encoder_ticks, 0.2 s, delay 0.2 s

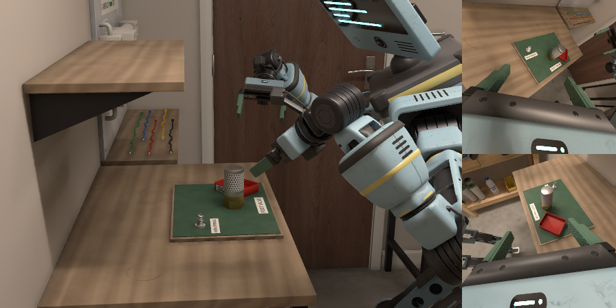R joints 92 33 -35 104 -78 85 -35, 501 -81 1054, -3 81 -59, 99 9 8, 110. L joints 17 68 55 123 -69 85 6, 397 407 1089, 57 -56 -60, -48 -82 31, 110. Torso joints 366. Base. Camera 261 1500 1423, 19 -94 -29, -98 -20 0
3093,2422,1655,3227,1165,3021,1649,110,2236,2822,2679,3443,1266,3012,2117,110,366,0,0,2048

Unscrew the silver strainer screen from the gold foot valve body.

3093,2422,1655,3227,1165,3021,1648,110,2236,2823,2678,3443,1267,3011,2118,110,366,7,60,2048
